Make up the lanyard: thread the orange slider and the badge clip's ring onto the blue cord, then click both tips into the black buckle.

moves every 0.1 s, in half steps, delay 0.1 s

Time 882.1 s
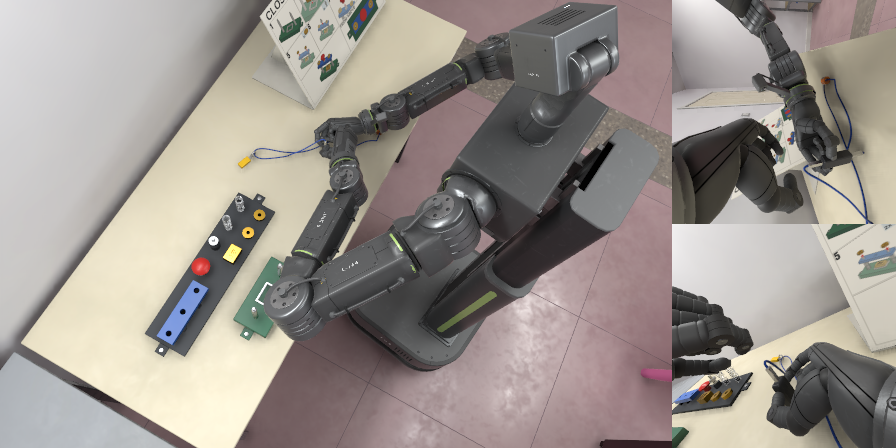C569 R515808417449532420416499554007t515525591i515551592m506538552r491537547l482535543e621781475 L517791414446567551447520418016t514481590i514440592m506464562r492466555l482467550e500750305

R511476497544488483500t500510496i502491495m500500501 L496484486486482461500
R514484496555484480500t500512495i502489494e419380567 L495488488486480461500e489468501
R518490495560484478500t501514493i503488492e412376553 L495490488486480461500e492470500
R518494495562482478500t502516492i503486491e410380535 L495490488486480461500
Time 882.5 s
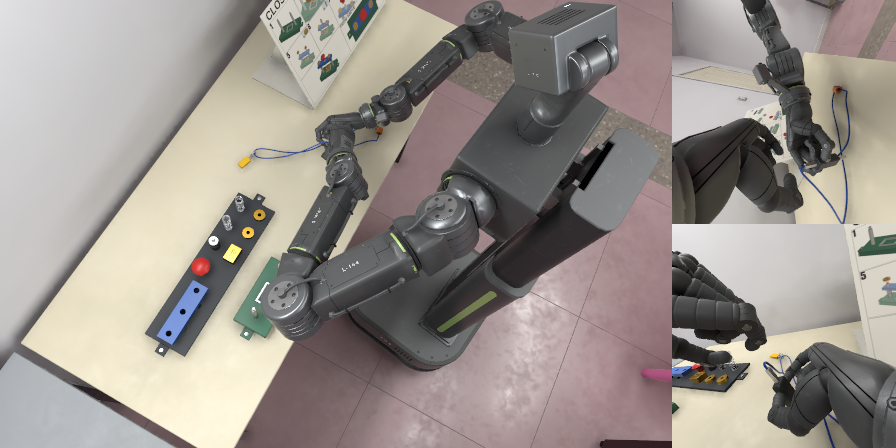C569 R517805416459558430411493546007t515525591i516551592m506538553r491537547l482535543e609764486 L517789411458582540462524411016t514481590i514440592m506464562r492466555l482467550e499745305

R519496493564482476500t502517491i502484490 L494490486486480461500
R518502492562482475500t503518490i499483489 L494490486486480461500
R518508492562482475500 L494492486486482461500
R516518491562482475500e408424468 L495492488488482460500
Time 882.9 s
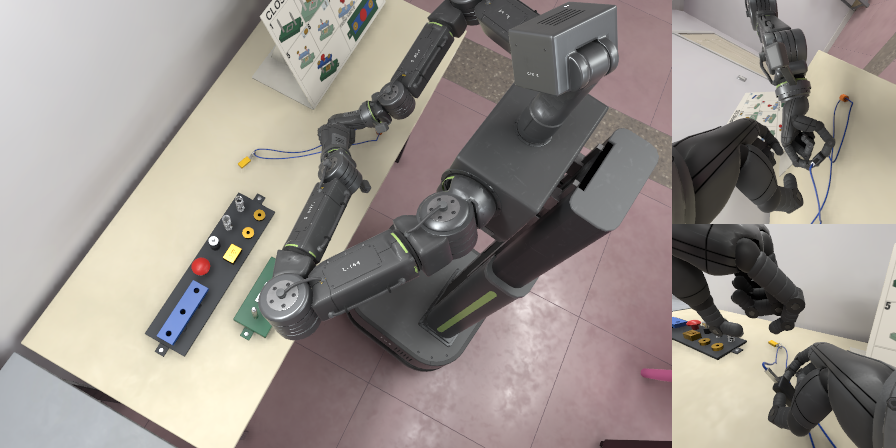C569 R520806416473582449407491535007t515525591i516551592m506538553r491537547l482535543e598750488 L516788409472591530476524406016t514481590i514440592m506464562r492466555l482467550e498742304

R518526489564482476500e408434459 L494492489488482460500
R518532489564482476500e409448446 L494492486486480461500
R518540489564482476500 L492492488485480460500
R516544491561482477500e430494437 L494492486485480460500
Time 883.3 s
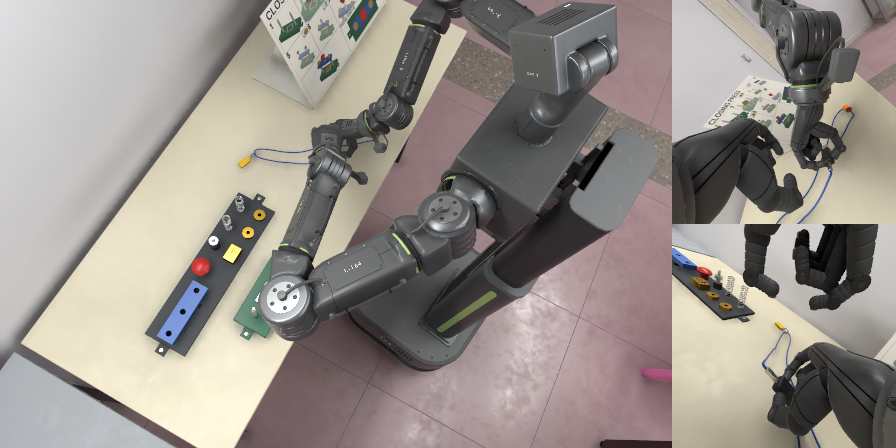C569 R523813415491598486402494521007t515525591i516551592m506538553r491537547l482535543e579738479 L515787406495598520495520402016t514481590i514440592m506464562r492466555l482467550e498738303

R515546489557484478500e438512434 L495492488486480461500
R514542491544488483500e451514443 L495492488486480461500
R509536492528492490500e468516458 L495494488486482461500
R505526497514496496500 L492494488486482461500
